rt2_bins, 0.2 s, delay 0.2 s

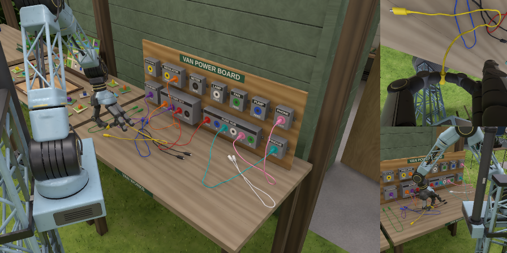R 258 445 149, 7 -33 -94, 82 -53 24, 6, tips 0 -18 157, 30 102 174, 0 12 160, -30 93 177. Base. Camera 178 -888 985, 29 79 -54, 94 -34 1

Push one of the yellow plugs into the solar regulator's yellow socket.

0 146 140 137 125 112 182 255 128 128 128 128 128 128 128 128 128 128 128 128 128 128 128
